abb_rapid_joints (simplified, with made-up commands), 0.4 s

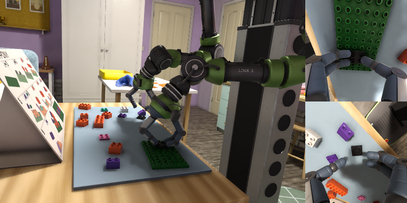R joints -22 -27 119 -38 -75 -110, 345 -192 50, 1 0 -100, -73 68 -1, 42, tips 0 -30 130, 12 29 130, -12 29 131. L joints -25 -24 112 -17 -48 -155, 376 119 22, 2 0 -100, 99 -11 2, 21, tips 0 19 128, 12 -20 131, -12 -20 130. Torso joints 652. Base. Camera 617 661 278, -35 -91 -21, -94 34 7
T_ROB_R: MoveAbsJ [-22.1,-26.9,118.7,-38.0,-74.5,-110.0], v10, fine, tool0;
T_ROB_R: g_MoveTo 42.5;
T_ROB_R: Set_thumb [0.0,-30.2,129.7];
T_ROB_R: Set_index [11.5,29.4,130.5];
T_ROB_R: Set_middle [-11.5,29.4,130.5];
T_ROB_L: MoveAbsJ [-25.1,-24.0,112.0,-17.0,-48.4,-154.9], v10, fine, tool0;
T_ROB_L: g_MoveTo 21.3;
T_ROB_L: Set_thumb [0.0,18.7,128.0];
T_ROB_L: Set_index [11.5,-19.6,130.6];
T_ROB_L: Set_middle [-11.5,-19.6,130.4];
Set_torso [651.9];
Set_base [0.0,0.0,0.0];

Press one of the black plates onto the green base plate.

T_ROB_R: MoveAbsJ [-21.9,-26.7,118.6,-37.8,-74.7,-110.3], v10, fine, tool0;
T_ROB_R: g_MoveTo 42.4;
T_ROB_R: Set_thumb [0.0,-30.4,129.8];
T_ROB_R: Set_index [11.5,29.8,130.7];
T_ROB_R: Set_middle [-11.5,29.8,130.7];
T_ROB_L: MoveAbsJ [-25.1,-23.5,109.8,-17.3,-47.5,-154.4], v30, fine, tool0;
T_ROB_L: g_MoveTo 6.3;
T_ROB_L: Set_thumb [0.0,13.9,126.5];
T_ROB_L: Set_index [11.5,-14.6,129.3];
T_ROB_L: Set_middle [-11.5,-14.6,129.1];
Set_torso [650.6];
Set_base [-0.1,-0.2,0.0];
